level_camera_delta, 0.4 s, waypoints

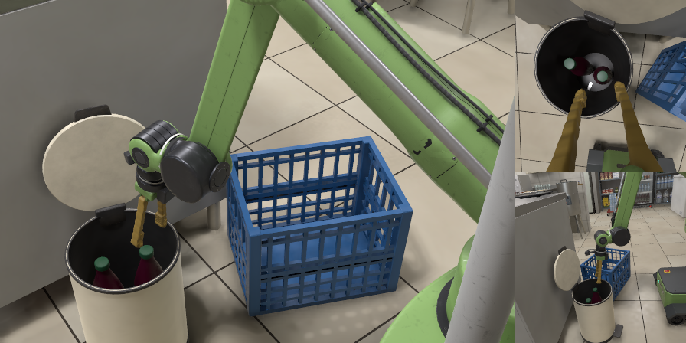R -218 1056 1041, -15 98 12, 59 0 81, 58. Camera 1457, 1 65 76, 100 -1 0

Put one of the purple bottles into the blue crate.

R485579522500502501500
